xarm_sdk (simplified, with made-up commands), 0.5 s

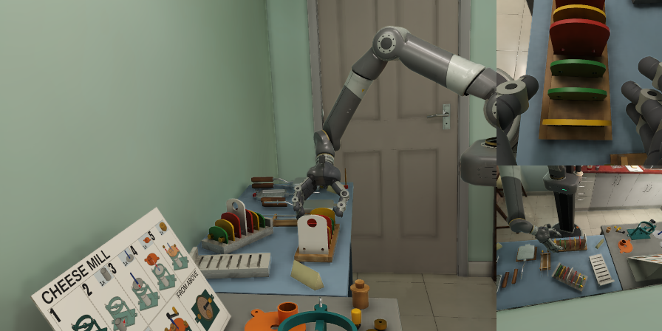R 576 163 923, -21 70 -68, 95 31 2, 97, tips 0 -60 176, 30 73 178, 0 60 178, -30 73 178. Base. Camera -89 1503 1395, 56 -80 -20, -83 -56 -8
arm.set_servo_cartesian([575.8, 163.1, 922.6, 178.3, -46.9, 109.2])
arm.set_gripper_position(540)
arm.move_thumb(0.0, -59.5, 175.9)
arm.move_index(30.3, 72.9, 177.9)
arm.move_middle(0.0, 60.5, 178.0)
arm.move_ring(-30.3, 72.9, 177.9)
base.move(0.0, 0.0, 0.0)

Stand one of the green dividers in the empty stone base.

arm.set_servo_cartesian([575.2, 163.4, 898.8, 178.3, -46.8, 109.2])
arm.set_gripper_position(537)
arm.move_thumb(0.0, -59.1, 175.9)
arm.move_index(30.3, 72.6, 178.0)
arm.move_middle(0.0, 60.2, 177.9)
arm.move_ring(-30.3, 72.6, 178.0)
base.move(-0.1, 0.0, 0.0)
